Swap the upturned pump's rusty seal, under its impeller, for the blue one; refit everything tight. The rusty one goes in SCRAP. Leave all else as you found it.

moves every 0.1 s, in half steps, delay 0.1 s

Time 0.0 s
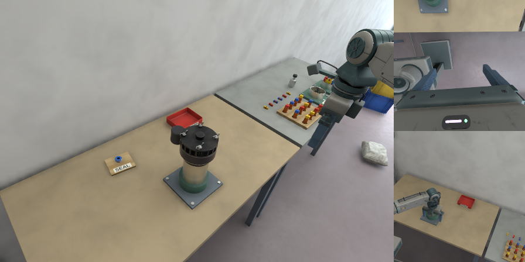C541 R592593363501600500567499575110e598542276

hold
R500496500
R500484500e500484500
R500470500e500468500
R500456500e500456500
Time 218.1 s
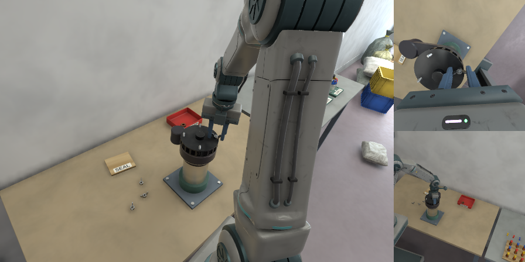C541 R528624389500600500596500472031e528510321

R500504500500506500500
hold
hold
R500504500500500500511
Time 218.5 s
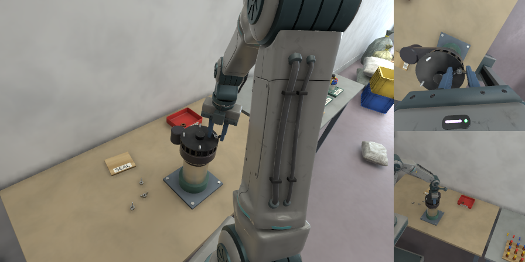C541 R528624389500600500595500469031e528510321

hold
R500502500
hold
R504492509
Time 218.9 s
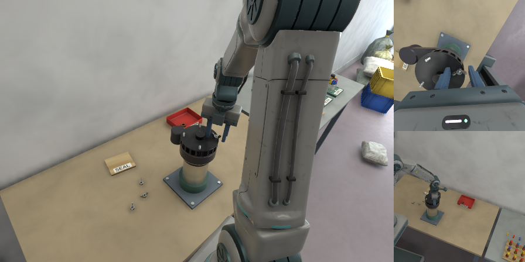C541 R528625389500600500595500469042e528510321

R515484527
R531482529
R551490510
R553498480
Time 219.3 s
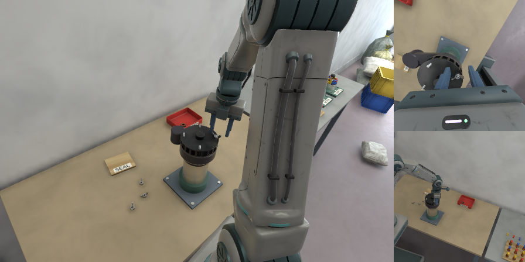C541 R536622392500600500595500469042e529510322

R537500457
R507500444
R480500447
R463500462
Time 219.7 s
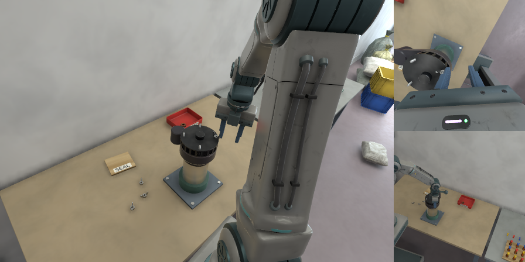C541 R537622384500600501595500469042e531508315

R453500491
R462500525
R480500549
R505500556
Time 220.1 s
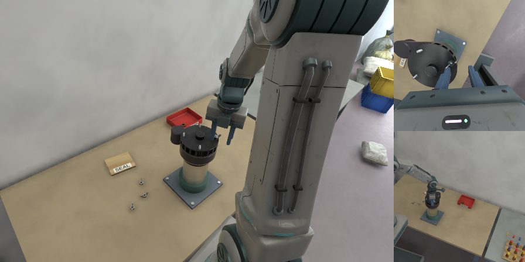C541 R531622386500600500595500469041e529508317

R531500551
R546502524
R545500489
R528500461
